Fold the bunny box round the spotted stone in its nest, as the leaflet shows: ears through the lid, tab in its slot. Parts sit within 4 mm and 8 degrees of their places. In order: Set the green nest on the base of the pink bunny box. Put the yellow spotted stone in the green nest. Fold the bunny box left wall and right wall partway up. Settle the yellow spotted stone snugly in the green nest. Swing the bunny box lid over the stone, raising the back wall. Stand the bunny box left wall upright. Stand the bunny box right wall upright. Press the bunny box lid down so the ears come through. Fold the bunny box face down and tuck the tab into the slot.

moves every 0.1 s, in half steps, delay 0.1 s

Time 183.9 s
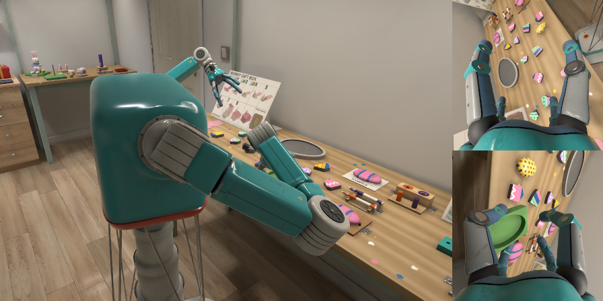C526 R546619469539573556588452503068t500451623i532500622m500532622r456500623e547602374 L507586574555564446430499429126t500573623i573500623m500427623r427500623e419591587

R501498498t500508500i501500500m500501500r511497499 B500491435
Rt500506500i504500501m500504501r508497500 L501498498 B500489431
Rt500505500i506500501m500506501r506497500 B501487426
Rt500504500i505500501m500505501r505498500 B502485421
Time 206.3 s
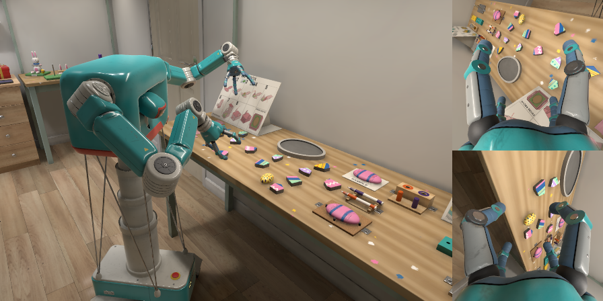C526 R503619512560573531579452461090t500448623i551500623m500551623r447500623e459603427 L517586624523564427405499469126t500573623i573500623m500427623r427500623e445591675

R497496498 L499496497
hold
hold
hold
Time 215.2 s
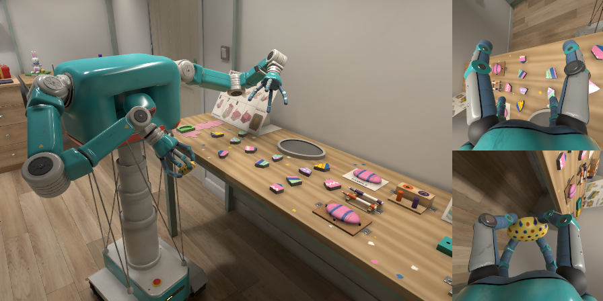C526 R467619470568573492543452424047t500470622i530500622m500530622r468500622e382601425 L542586553477564427404499529126t500573623i573500623m500427623r427500623e512591638

Ri491499497m503493498r508499498 B438481476
Ri491499497m503493498r507499498 B433482476
Ri491499497m503493498r507499498 B430483476
Ri491499497m503493498r507499498 B428485476
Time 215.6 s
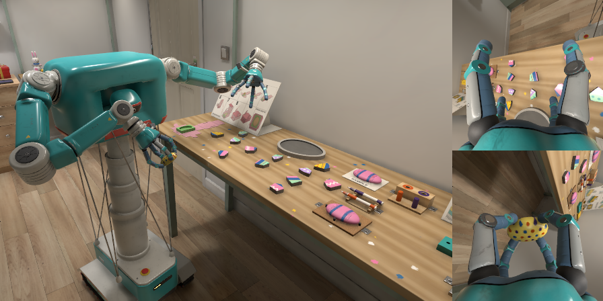C526 R449619487568573492543452424047t500470622i530500622m500530622r468500622e364601442 L523586570477564427404499529126t500573623i573500623m500427623r427500623e493591654

Ri491499497m503493498r507499498 B427486476
Ri491499497m503493498r507499498 B427487476
Ri491499497m503493498r507499498 B430488476
Ri491499497m503493498r507499498 B434489476
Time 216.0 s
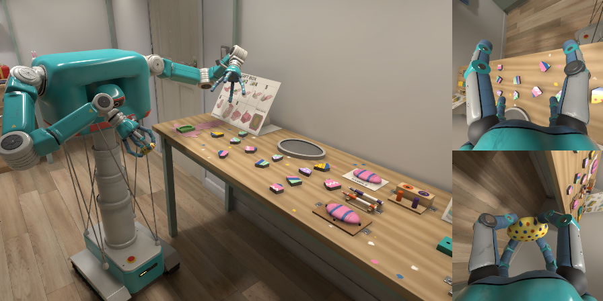C526 R426619507568573492543452424047t500470622i530500622m500530622r468500622e341602462 L500586590477564427404499529126t500573623i573500623m500427623r427500623e471591674

Ri491499497m503493498r507499498 B439490476
Ri491499497m503493498r507499498 B444491476
Ri491499497m503493498r507498498 B450492476
Ri491499497m503493498r507498498 B458493476
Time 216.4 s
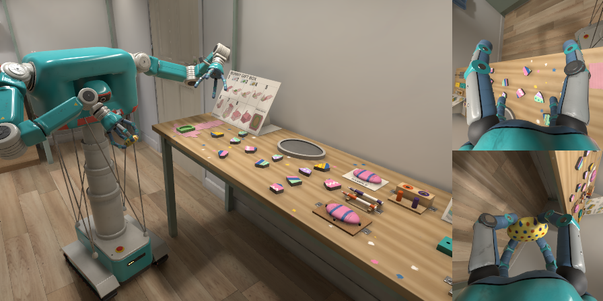C526 R407619524568573492543452424047t500470622i530500622m500530622r468500622e322602479 L481586608477564427404499529126t500573623i573500623m500427623r427500623e451591692

Ri491498497m503493498r507498498 B467493476
Ri491498497m503493498r507498498 B476494476
Ri491498497m503493498r507498498 B486494476
Ri491498497m503493498r507498498 B494493482
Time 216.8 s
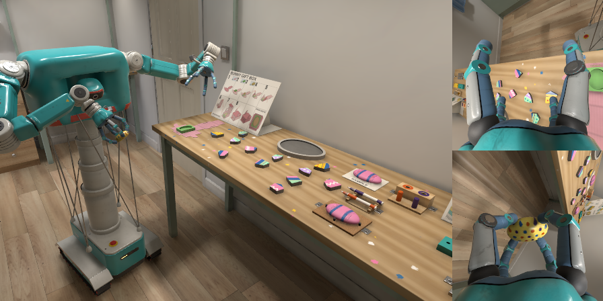C526 R395619534568573492543452424047t500470622i530500622m500530622r468500622e311602489 L470586616477564427404499530126t500573623i573500623m500427623r427500623e441591700

R503498499i491498497m503493498r507498498 L502500501 B498493495
Ri491498497m503493498r507498498 B499493512
Ri491498497m504493498r507498498 B499493527
R497496505i491498497m504493498r507498498 B500493540
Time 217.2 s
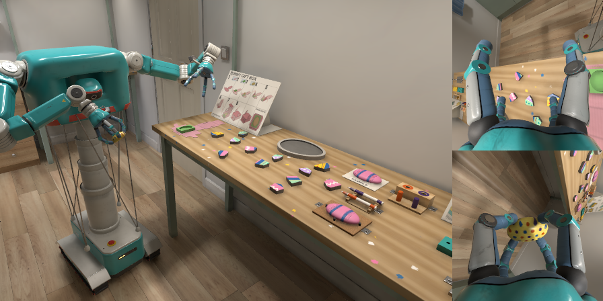C526 R394619533567573491541452423047t500470622i530500622m500530622r468500622e308601490 L470586615476564427405499531126t500573623i573500623m500427623r427500623e442591699

Ri491498497m504493498r507498498 B500494550
Ri491498497m504493498r507498498 L503500502 B499495560
Ri491498498m504493498r507498499 B499497565
R499496502i491498498m504493498r507498499 B500499566
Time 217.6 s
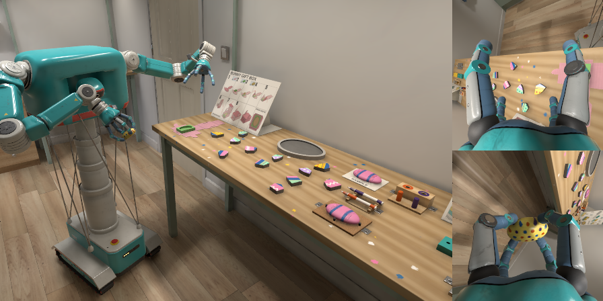C526 R403619543568573500552452429047t500470622i530500622m500530622r468500622e324602488 L467586634486564425402499518126t500573623i573500623m500427623r427500623e427591714

Ri491498497m504494498r507498498 B501501572
Ri490498497m504494498r507498498 B501503580
R499496502i490498497m504493498r507498498 L499496502 B501505581
Ri491498497m504493498r507498498 L497496501 B501507580
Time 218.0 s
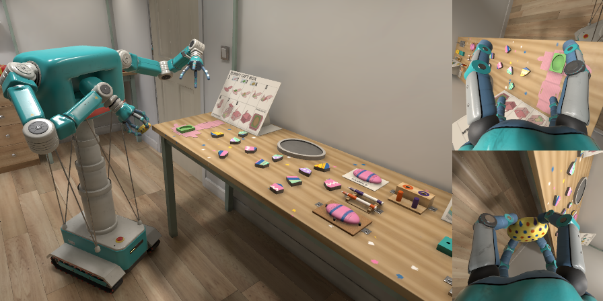C526 R415619559567573514565452442047t500470622i530500622m500530622r468500622e349602489 L458586662502564423400499497126t500573623i573500623m500427623r427500623e403591732

Ri491498497m504493498r507498498 B501510579
Ri491498497m504493498r507498498 B501512577
Ri491498497m504493498r507498498 B501514571
R500498500i491498497m504493498r507498498 B501517566
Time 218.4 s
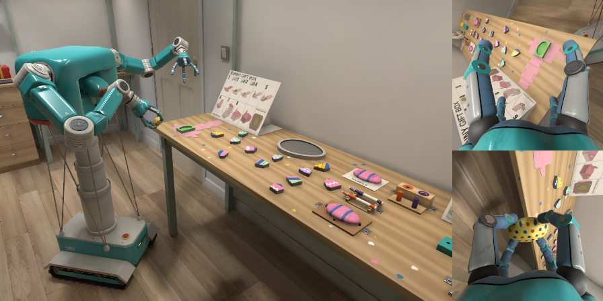C526 R424619580561573530577452459047t500470622i530500622m500530622r468500622e377602497 L442586691520564426404499473126t500573623i573500623m500427623r427500623e372591745

Ri491498497m504493498r507498498 B501519563
Ri491498497m504493498r507498498 B501521553
Ri491498497m504493498r507498498 L501498498 B501523544
Ri491498497m504493498r507498498 B501524536
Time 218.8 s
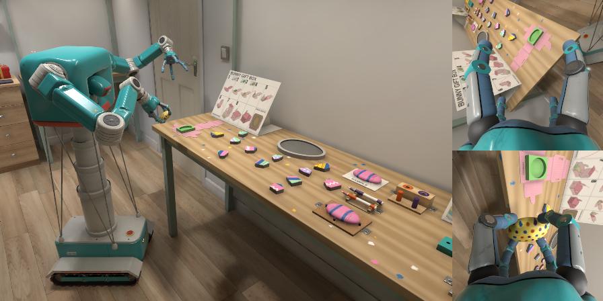C526 R429619599554573541584452475047t500470622i530500622m500530622r468500622e399602508 L424586710534564431411499455126t500573623i573500623m500427623r427500623e345591750

Ri490498497m504493498r507498498 B500525526
Ri490498497m504493498r507498498 B499527517
R498496496t500504499i490498497m504493498r507498498 L499496497 B499527512
Ri491498497m504494498r507498498
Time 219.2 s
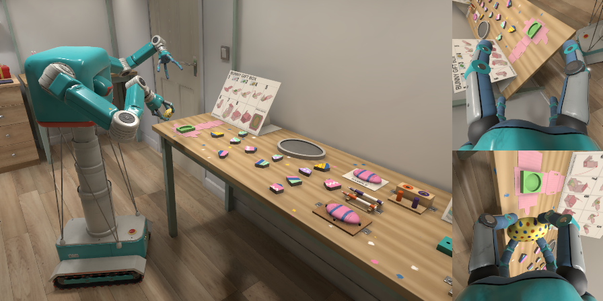C526 R431619606551573545586452481047t500470622i530500622m500530622r468500622e408602513 L418586717540564434415499448126t500573623i573500623m500427623r427500623e335591750

Ri490498497m504494498r507498498
Ri490498497m504493498r507498498
Ri490498497m504493498r507498498
Ri490498497m504493498r507498498
Ri490498497m504493498r507498498
Ri490498497m504493498r507498498
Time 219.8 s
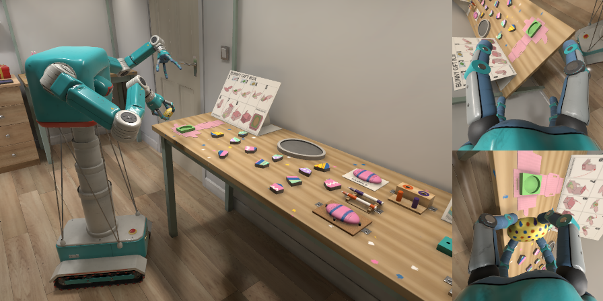C526 R431619607550573546586452483047t500470622i530500622m500530622r468500622e409602514 L416586718541564435415499447126t500573623i573500623m500427623r427500623e334591750

Ri490498497m504493498r507498498
Ri490498497m504493498r507498498
Ri490498498m504493498r507498499 B500500500
R502500511498500503500i490498498m504493498r507498499
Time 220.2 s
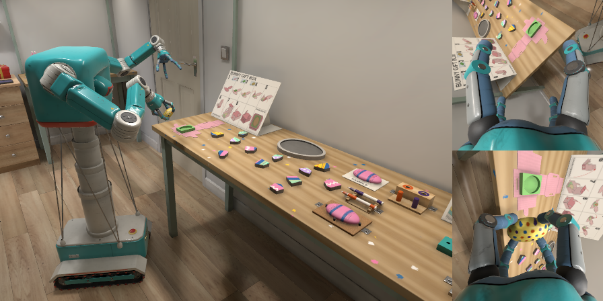C526 R431619607550573546586452483047t500470622i530500622m500530622r468500622e409602514 L416586718541564435415499447126t500573623i573500623m500427623r427500623e334591750

R514506530496500507500i490498497m504493498r507498498
R521510553491502511500i490498497m504494498r507498498 L494498501
R531514574485502516500i491498497m504494498r507498498
R539522584482502522500i491498497m504494498r507498498 L499498502
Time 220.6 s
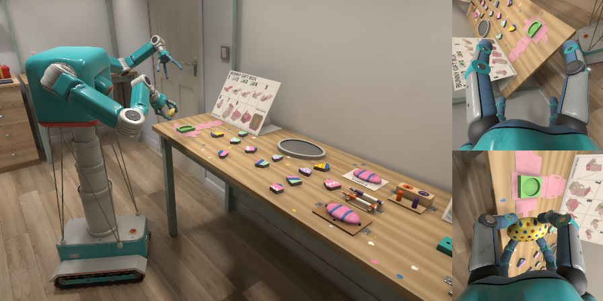C526 R434621613547577543588456483047t500470622i530500622m500530622r467500622e412601522 L417586718540564435415499447126t500573623i573500623m500427623r427500623e334591750

R541530585479504525500i491498497m504494498r507498498
R536536577478504527500i491498497m504493498r507498498
R534540569475504529500i490498497m504494498r507498498
R530544554475506529500i490498497m504494498r507498498 L499496497
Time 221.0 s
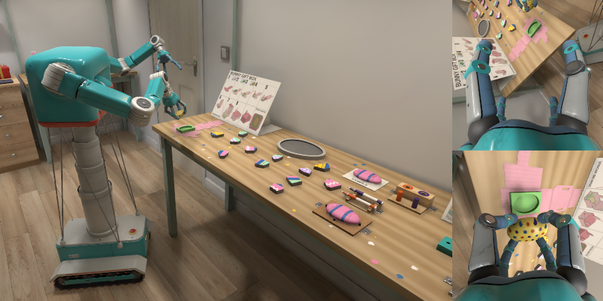C526 R442628631532590529595470487047t500470622i530500622m500530622r468500622e416596546 L416586718541564435415499447126t500573623i573500623m500427623r427500623e333591750

R523548538477506528500i490498497m504494498r507498498
R515544521482504522500i490498497m504494498r507498498
R506530506491502511500i490498497m504494498r507498498
R501516498i490498497m504494498r507498498
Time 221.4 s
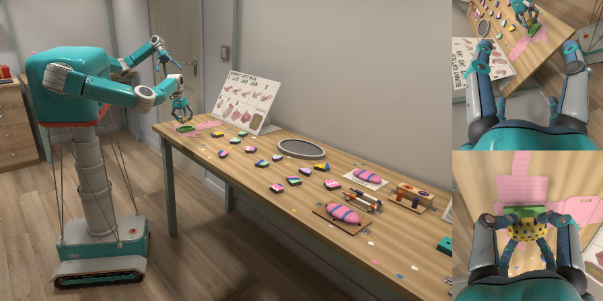C526 R446639640514598512599488488047t500470622i530500622m500530622r468500622e412590567 L416586718541564435415499447126t500573623i573500623m500427623r427500623e334591750

Ri490498497m504494498r507498498
Ri490498497m504494499r507498499
Ri490498497m504494499r507498499
Ri490498497m504494499r507498499
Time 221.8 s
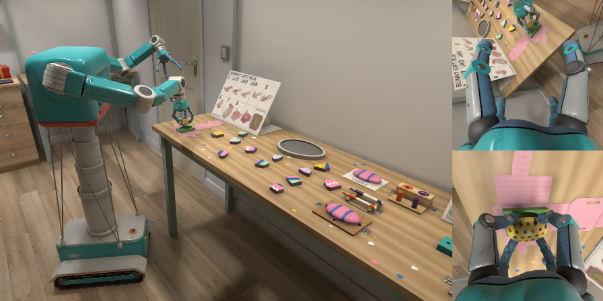C526 R447641640512599511599489488047t500470622i530500622m500531622r468500622e412591568 L416586718541564435415499447126t500573623i573500623m500427623r427500623e334591750

R501500498500502500500i490498497m504493498r507498498
R503502499500506500500i490498497m504493498r507498498
R504504498502510501500i490498497m504493498r507498498
R502506497502510501500i490498497m504493498r507498498
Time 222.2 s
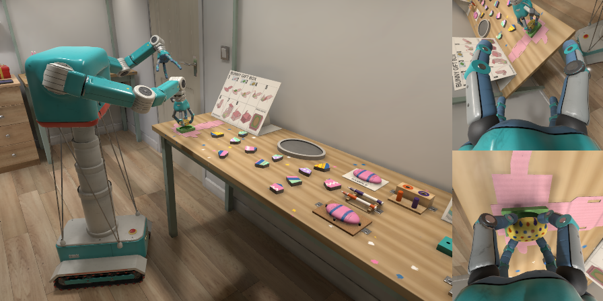C526 R447642640513599510598489486047t500470622i530500622m500530622r468500622e411591568 L416586718541564435415499447126t500573623i573500623m500427623r427500623e334591750

R502508497500510500500i490498497m504493498r507498498
R501506498500508500500i490498497m504493498r507498498
R500506500i490498497m504493498r507498498
R500506500i490498497m504493498r507498498
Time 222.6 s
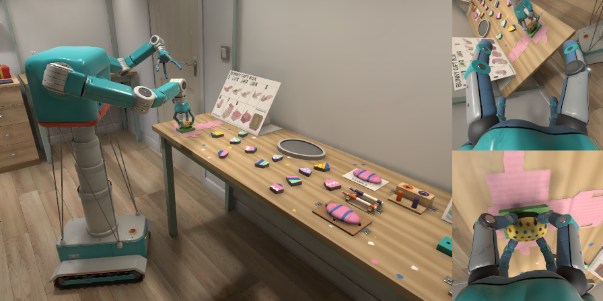C526 R448644640513599510597490479047t500470622i530500622m500530622r468500622e411592568 L416586718541564435415499447126t500573623i573500623m500427623r427500623e334591750

R498504499i490498497m504493498r507498498
R498500499i490498497m504493498r507498498
Ri490498497m504493498r507498498
Ri490498497m504493498r507498498
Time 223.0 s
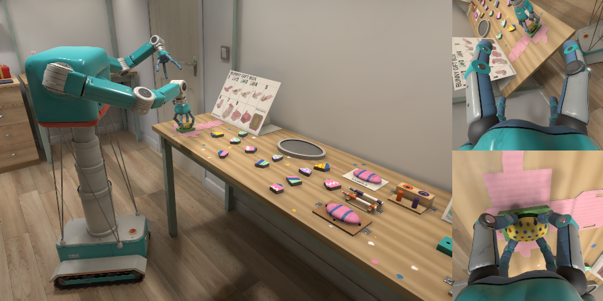C526 R448645640513599510597490478047t500470622i530500622m500530622r468500622e411593568 L416586718541564435415499447126t500573623i573500623m500427623r427500623e334591750

Ri490498497m504493498r507498498
Rt500502499i495499498m502497499r504499499 L498502496497494508500
Rt500499500i499500500m500499500r500500501 L499508487492482521500
Rt500498500i501500500m500502500r499500500 L501514477485466535500
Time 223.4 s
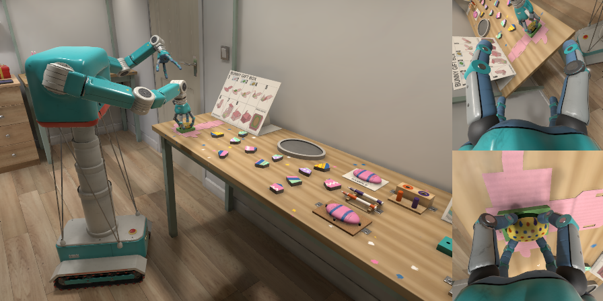C526 R448645639513599510597490478047t500470622i530500622m500531622r467500622e411593568 L416586718540564435416497445126t500573623i573500623m500427623r427500623e333590750

Rt500497500i503500500m500503500r497500500 L501522468478450553500
Rt500494500i508500500m500507500r493500500 L500526462475440562500
R497496501t500492501i509500501m500508501 L500528462474436564500
Ri508500501 L500528462475436562500
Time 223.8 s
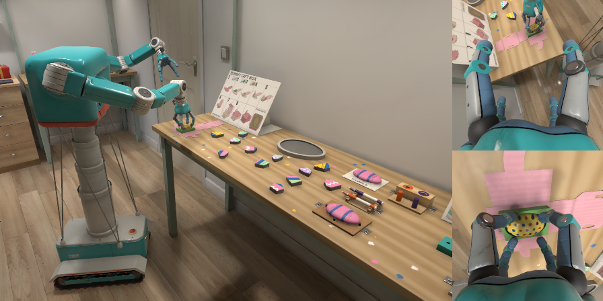C526 R448645639513599510597490478054t500466622i533500622m500534622r465500622e411593568 L417591711537569438447461425126t500573623i573500623m500427623r427500623e332587752

R498496499t500496501 L500530460476434560500
R500490500m500502500 L501528458475432558500
R500482500 L500528460475430558500
R498474496501496498500m500501500 L501530461475430558500
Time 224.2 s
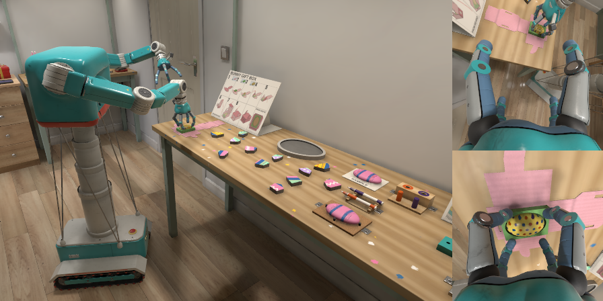C526 R448645640513599510597490478066t500460623i540500623m500539623r460500623e411593568 L417598703534574442510436424126t500573623i573500623m500427623r427500623e333582753

R498468489502488497500 L501530461476428556500
R498468480507472493500e520496453 L501530458477428554500
R499474468510454488500 L501530458478428553500
R500480460511442486500 L501530458478426553500
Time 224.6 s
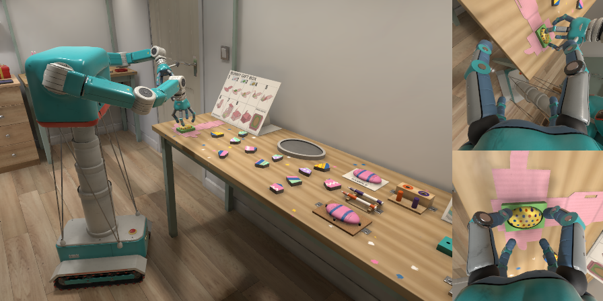C526 R448639638514598514599487488067t500460623i540500623m500540623r460500623e413591563 L418606694532578446569442457126t500573623i573500623m500427623r427500623e336579753

R501482458511438486500 L501530458477424552500
R503484462512438484500 L501530458476422549500
R505486463511440483500 L500530460477422547500
R507486462511438483500 L501532458476422546500e526534486
